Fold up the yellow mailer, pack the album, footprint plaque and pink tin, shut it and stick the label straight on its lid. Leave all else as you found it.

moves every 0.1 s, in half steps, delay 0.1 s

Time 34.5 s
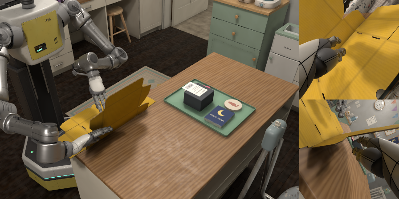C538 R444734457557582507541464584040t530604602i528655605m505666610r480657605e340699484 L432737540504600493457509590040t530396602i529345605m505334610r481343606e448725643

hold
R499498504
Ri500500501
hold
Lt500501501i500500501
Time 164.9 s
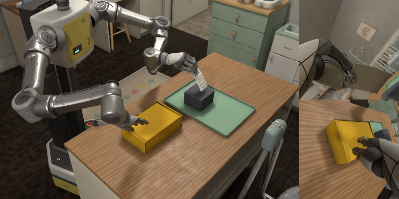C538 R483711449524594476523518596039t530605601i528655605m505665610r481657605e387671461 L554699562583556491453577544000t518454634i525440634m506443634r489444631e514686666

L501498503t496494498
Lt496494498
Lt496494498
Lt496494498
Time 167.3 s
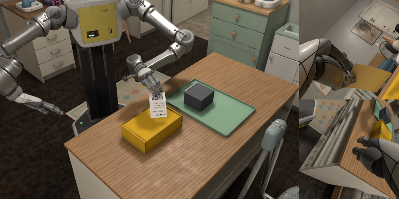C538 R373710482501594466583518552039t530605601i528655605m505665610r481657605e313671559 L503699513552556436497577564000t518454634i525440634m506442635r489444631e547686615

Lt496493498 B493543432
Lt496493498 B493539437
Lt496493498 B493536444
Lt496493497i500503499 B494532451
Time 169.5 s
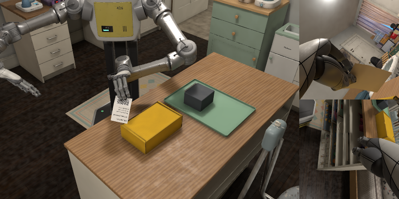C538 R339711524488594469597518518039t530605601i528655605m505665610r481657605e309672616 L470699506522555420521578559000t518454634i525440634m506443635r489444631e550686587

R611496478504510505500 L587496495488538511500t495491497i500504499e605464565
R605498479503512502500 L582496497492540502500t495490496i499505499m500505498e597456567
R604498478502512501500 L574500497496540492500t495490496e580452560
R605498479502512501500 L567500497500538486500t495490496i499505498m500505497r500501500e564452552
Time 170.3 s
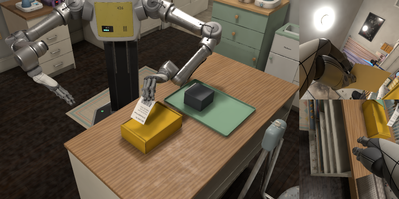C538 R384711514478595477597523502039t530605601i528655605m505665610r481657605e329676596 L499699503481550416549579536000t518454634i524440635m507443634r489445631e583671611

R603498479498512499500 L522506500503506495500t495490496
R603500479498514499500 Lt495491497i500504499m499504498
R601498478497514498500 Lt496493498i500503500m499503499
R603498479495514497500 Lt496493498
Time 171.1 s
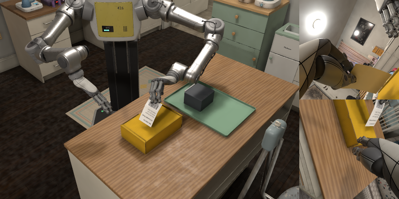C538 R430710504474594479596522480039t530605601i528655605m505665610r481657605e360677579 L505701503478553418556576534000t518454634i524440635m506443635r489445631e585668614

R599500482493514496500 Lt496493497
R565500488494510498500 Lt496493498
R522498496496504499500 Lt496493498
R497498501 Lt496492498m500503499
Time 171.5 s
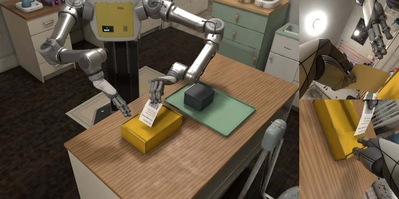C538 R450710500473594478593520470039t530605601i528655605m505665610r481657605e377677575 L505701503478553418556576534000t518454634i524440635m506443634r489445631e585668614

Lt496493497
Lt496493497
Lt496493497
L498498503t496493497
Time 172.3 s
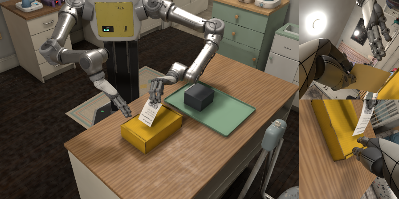C538 R450711500474594478593519470039t530605601i528655605m505665610r481657605e377677575 L504701503478553418556576534000t518454634i524440635m506443635r489445631e585668614

L498498503t496493497
L498504506t496492497
L499520512t496492498
L502532516499502497500t496492498
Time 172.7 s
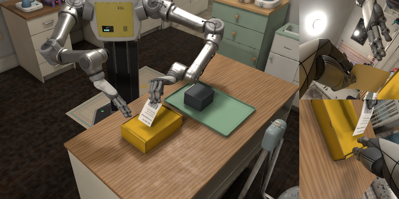C538 R450711500474594478593519470039t530605601i528655605m505665610r481657605e377677575 L504702503478553418556576534000t518454634i524440635m506443635r489445631e585668614

L504534512t496492497
L505528511501502498500t496492497m500504498
L508524513504500498500t496492497
L510522514506500494500t496492497
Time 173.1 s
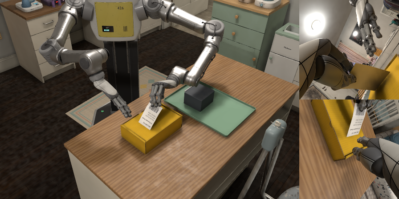C538 R450711500474594478593519470039t530605601i528655605m505665610r481657605e377677575 L506709505478553418557575533000t518454634i524440635m506443635r489445631e585670615

L507524514507500493500t496492497
L506526513508500491500t496492497i500504498
L503528509509500489500t496492497e496494492
L501522506509500489500t496492497
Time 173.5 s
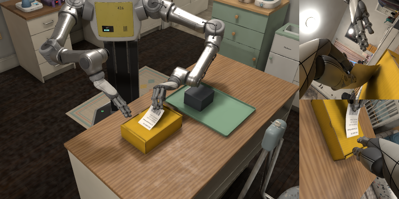C538 R450711500474594478593519470039t530605601i528655605m505665610r481657605e377677575 L508715508480558421561571537000t518454634i525440635m507443635r489445631e586670616

L499510504t496492497i499503499
L498500503t496492497
Lt496492497
Lt496492497i500504499
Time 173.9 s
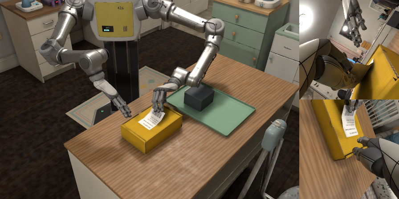C538 R449711500474594478593519470039t530605601i528655605m505665610r481657605e377677575 L509718508483562424564566540000t518454634i524440635m507443635r489445631e586669616

Lt496492497
Lt496492497
L493496503t496492497
Lt496492497
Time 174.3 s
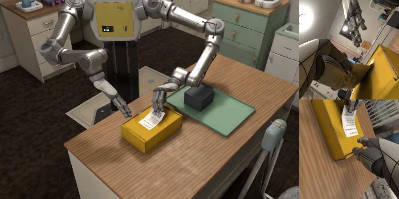C538 R450711500474594478593519470039t530605601i528655605m505665610r481657605e377677575 L509718508483562424564566540000t518454634i525440635m507443635r489445631e586669616

Lt496492497i499503499
Lt496492497
Lt496492497
R501498503 Lt496492497
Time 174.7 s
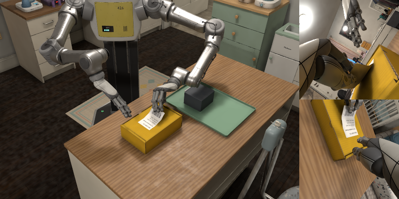C538 R450711500474594478593519470039t530605601i528655605m505665610r481657605e377677575 L508718508483562424564566540000t518454634i525440635m507443635r489445631e586669616

R522508500 Lt496492497
R547518495 Lt496492497
R563528492 Lt496492497
R569534493 Lt496492498
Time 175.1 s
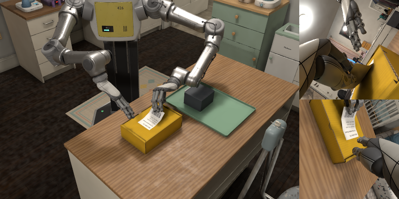C538 R456714499474594478593519470039t530605601i528655605m505665610r481657605e385678575 L508718508483562424564566540000t518454634i524440635m507443635r489445631e586669616

R560542507 Lt496492498
R546548521 Lt496492497
R524544521 Lt496492497
R507530512 Lt496492497
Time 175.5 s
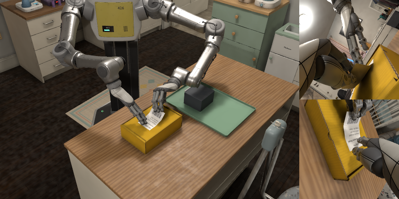C538 R468722500474594478593519470039t530605601i528655605m505665610r481657605e393681575 L508718508483562424564566540000t518454634i525440635m507443635r489445631e586669616

R498522503e503506502 Lt496492497
R498520503i501501499m500499502 Lt496492497
R498518503m501499502 Lt496492497
Ri502500500m501499502 Lt496492497
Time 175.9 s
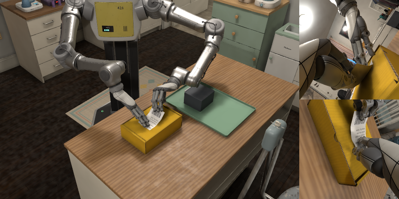C538 R469727501476594477594516470041t530605601i527657602m503667608r481657605e392684576 L508718508483562423564566539000t518454634i525440635m507443635r489445631e586669615

Ri503499501m502498503 Lt496492497
Ri503498502m502497504 Lt496492497
Ri504498502m502496505 Lt496492497
Lt497493498m500503499
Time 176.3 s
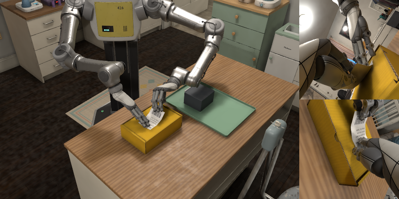C538 R469727501477595476594515470041t530605601i527656603m503668608r481657605e392685576 L508718508483562423564566540000t518454634i525440635m507443635r489445631e586669615

Ri504497502m503497504 Lt499497499i500501499m500501499
Ri505499500m503497504 Lt500501500i500499500m500499500
Ri505498501m503497503 Lr500499500
Ri505499499m503496504 Lt500501500i500499500m500499500r500498500
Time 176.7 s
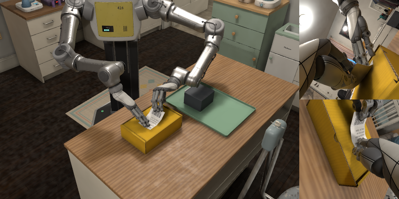C538 R469727501478595476594514470040t530605601i528655605m504667609r481657605e392685576 L508718508483562423564566540000t518455634i525439635m507443635r489445631e586669615

Ri505499499m503497503 Lt500502500i500499500m500499500r500498500
Ri505501497 Lt499503500i500497500m500497500r500497500
Ri505502496 Lt499509500i500494500m500494500r500493500
Ri505501496m502496504 Lt498513500i500493500m500492500r500491500
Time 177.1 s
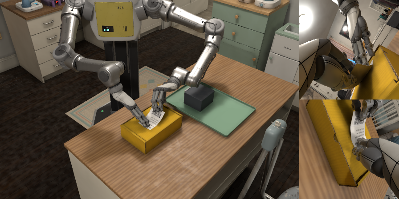C538 R469727501478595476594514469040t530605601i528655604m505666609r481657605e392685577 L508718508483562423564566540000t517456634i525438635m507441635r489443631e586669615

R498510503i505503494 Lt498513500r500491500
Ri505503494m502495506 Lt498510500i500499501m500497501r500495500
Ri502499499m502495506 L498496503
Ri500497502m502494507 Li500502500
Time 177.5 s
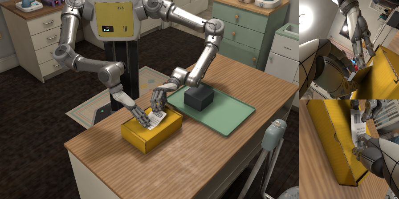C538 R469728501478595476594515470043t530605601i533659598m505668607r481657605e392685577 L508718508483562423564566540021t515469634i525431635m507433635r489433631e586669615

Ri497496506m502493508 Lt500501500
Ri497498505m502492509 L498496506t500500501
Ri496498505 Lt500498501
Ri497497505m503492509
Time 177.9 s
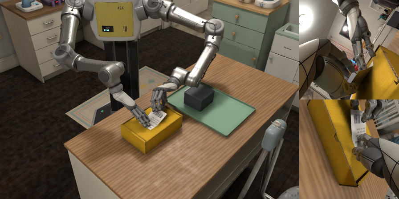C538 R469728501478594476594515470042t530605601i531657600m504668607r481657605e392685576 L508718508483562423564566539022t515471634i525433635m507433636r488432631e586669615

Ri497498503m503492509 L498498506t501497500
Ri498497504m504492509 L500498507t501497499
Ri498496504m504492509 L502498508t501497499
Ri499496505m504491510 L503496509t500497499
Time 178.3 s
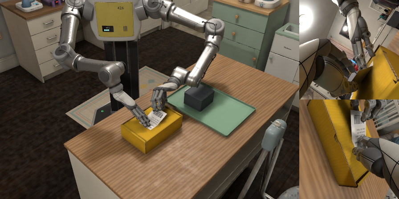C538 R470727501478595476594515470041t530605601i529657602m504667609r481657605e392685576 L508718509483562423564566539018t516467634i525433635m507433636r488432631e586669616

L505496511
Ri499496505 L505496511
L504496508
Ri499497504 Lt500501500
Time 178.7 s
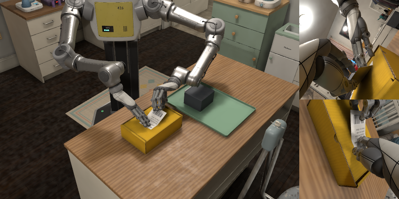C538 R470727501478595476594514470040t530605601i528656604m505667609r481657605e392685576 L509718510483562424564566539015t516464634i525433635m507433636r488432631e587669617

Ri500497504 Lt500502500
Ri500496504m502491509
Ri500493507
Ri500494505m502491509
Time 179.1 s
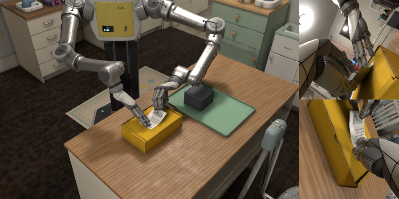C538 R470727501478595476594514470040t530605601i528655604m505666610r481657605e392685576 L510718511483562423564566540017t516466634i525433635m507433636r488432631e587669617

Ri501497503m502491509
L496500499
Ri501497503
hold
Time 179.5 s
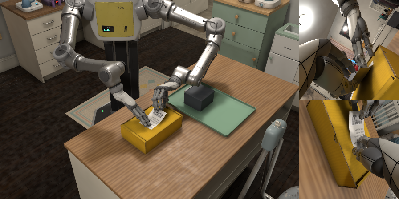C538 R470727501478595476594514470040t530605601i528655604m505666609r481657605e392685576 L509718510483562423564566540017t516466634i525433635m507433636r488432631e587669617

hold
Ri501496505 L510494514
Ri501496504 L521490526
Ri501496505m501490510 L528488530
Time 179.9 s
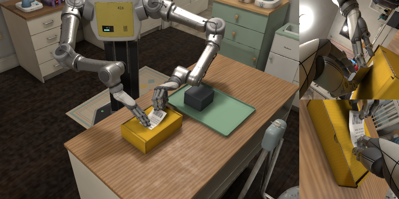C538 R470727501478595476594514470040t530605601i528655604m505666609r481657605e392685576 L510718511483562423564566540017t516466634i525433635m507433636r489432631e588668618

R492508502 L526486534t500502500i500497500m500497499r500497500
R492492502 L524470550t499506500i500494500m500494499r500494500
R495474504 L521454569t499509500i500491500m500491500r500491500
R512468522i501497503m501492509 L521444581t498510500i500490500m500490500r500490500
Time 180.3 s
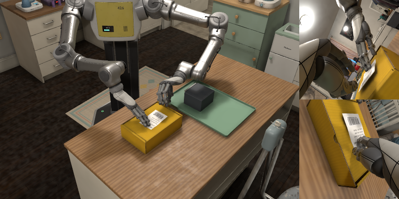C538 R470726501478595476594515470038t530605601i529654606m505664612r481657605e392684576 L517714519483562423564566540022t515469634i525430635m507430635r488429631e593662626

R531470540i500502498m500497504 L521442584t498510500i500489500m500489500r500489500
R531492537i500503496m499506494 L522442582t498511500i500489500m500489500r500489500
R521514523 L521448577t498511500i500489500m500489500r500489500
R508534510i499502498m499506493 L509468547t498511500i500489500m500490500r500490500
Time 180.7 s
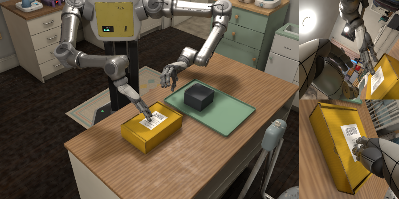C538 R474722507474594477594518470035t530605601i529653606m506658618r481657605e394682576 L522702536483562423564566540049t513481634i525417635m507416635r488416631e599650642

R499538504m499504496 L499488516t498511500i500489500m500489500r500490500
R497526501 Lt498511500i500490500m500489500r500490500
Rm502500500 Lt498511500i500490500m500489500r500489500
Ri501499501m502500500 Lt498510500i500490500m500490500r500489500
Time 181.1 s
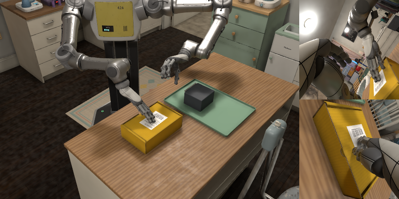C538 R475727508476594477594516470041t530605601i528657603m503667608r481657605e394686577 L523698542483562423564566540077t511496634i525402635m507402635r488402631e599645647

R500508500m503499501 Lt498510499m499490500r500490500
R499490502i502498503m503497503 Lt499507499i500493499m499492500r500492500
R501470506i502496504m503497504 L498498503m500495500
R517464521i501496504m503497504 Li500496500
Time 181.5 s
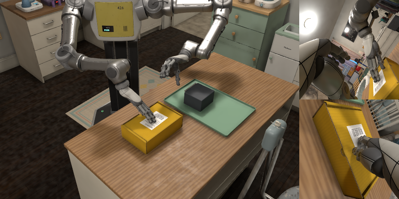C538 R476727508477594477594516470041t530605601i529657602m504667608r481657605e394686577 L524698542483562423564566540102t509509633i525391635m506389635r488389632e600645647

R532468538i500499500m500499501
R531492537i499501499m499500500
R518516524
R507532512
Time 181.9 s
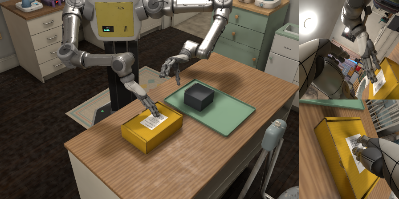C538 R481722513474594477594518470039t530605601i529654605m506665611r481657605e397684577 L524698542483562423564566540104t509510633i525387635m507387635r488387632e600645648

R499536504
R499524502
Rm501499501
Ri502499501
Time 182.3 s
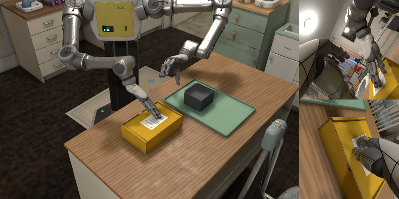C538 R482727515476594477594516470041t530605601i527656603m503667608r481657605e397687578 L523698542483562423564566539104t509510633i525387635m507387635r488387632e600645647

R498506499i502499502m502498502
R497486501i503498502m502497503
R496460499i503498503m502497504
R486430493
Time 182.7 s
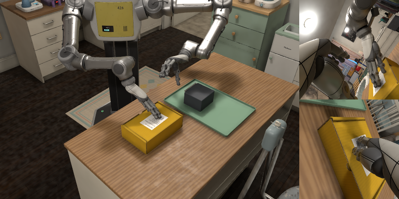C538 R482726514476594477594517470039t530605601i529655605m505666610r481657605e397686577 L524699542483562424564566540104t509510633i525387635m507387635r488387632e600645647

R469412485i499500500m500501500
R443424477i499501498
R422444470i499502497e454462489
R410462466i500503497m499502498
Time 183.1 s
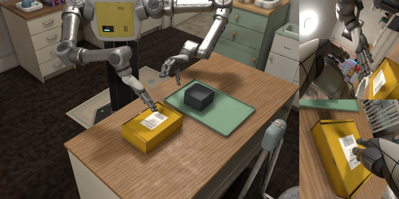C538 R476711511474594477594518470039t530605601i529653607m505666610r481657605e394678575 L524698542483562423564566540104t509510633i525387635m507387635r488387632e600645647

R407470467
R407476470
R413476471i500501498m500501498
R445484482i500500499
